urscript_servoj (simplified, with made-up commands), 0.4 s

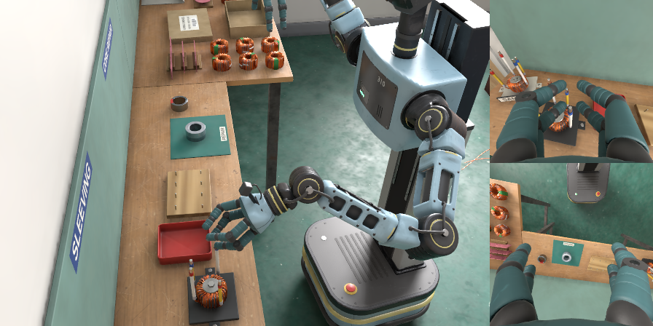R joints -24 147 68 81 -39 115 139, 372 -175 1193, 0 0 -100, 0 100 0, 112, tips 19 -66 131, 19 66 131, -19 66 131, -19 -66 131. L joints 42 54 -25 105 36 -59 122, 658 337 975, 91 0 -42, 0 -100 1, 14, tips 19 15 131, 19 -15 131, -19 -15 131, -19 15 131. Torso joints 561. Base. Camera 792 1031 1817, -21 -71 -67, -96 29 -1
right: servoj([-0.4228, 2.5578, 1.1823, 1.4219, -0.6782, 2.0018, 2.4208])
right: rq_move(0)
right: set_thumb([0.019, -0.066, 0.131])
right: set_index([0.019, 0.066, 0.131])
right: set_middle([-0.019, 0.066, 0.131])
right: set_ring([-0.019, -0.066, 0.131])
left: servoj([0.7352, 0.9473, -0.4389, 1.8283, 0.6302, -1.0275, 2.1274])
left: rq_move(224)
left: set_thumb([0.019, 0.015, 0.131])
left: set_index([0.019, -0.015, 0.131])
left: set_middle([-0.019, -0.015, 0.131])
left: set_ring([-0.019, 0.015, 0.131])
set_torso([0.561])
set_base([0.000, 0.000, 0.0000])

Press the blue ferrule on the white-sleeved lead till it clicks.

right: servoj([-0.4244, 2.5590, 1.1819, 1.4211, -0.6787, 2.0008, 2.4202])
left: servoj([0.7239, 0.9168, -0.4618, 1.8350, 0.5780, -1.0260, 2.1588])
left: rq_move(223)
left: set_thumb([0.019, 0.016, 0.131])
left: set_ring([-0.019, 0.016, 0.131])
set_base([0.000, 0.000, -0.0002])
